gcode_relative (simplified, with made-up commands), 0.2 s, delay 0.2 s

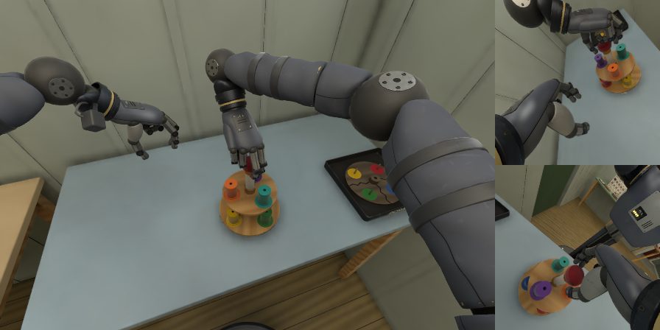R 495 -5 230, 0 0 -100, -91 -42 0, 51, tips 15 14 125, 24 80 126, 6 80 126, -10 40 66, -21 39 60. L 514 215 262, 0 0 -100, -61 79 0, 54, tips 15 -12 124, 24 -81 126, 6 -81 126, -10 -40 66, -22 -39 60. Base. Head 0 48. Camera 128 2 630, 67 0 -74, 0 -100 0

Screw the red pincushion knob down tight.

T2 G91 G1 X0.0 Y0.0 Z0.0 A0.0 B0.0 C0.0 S53.9
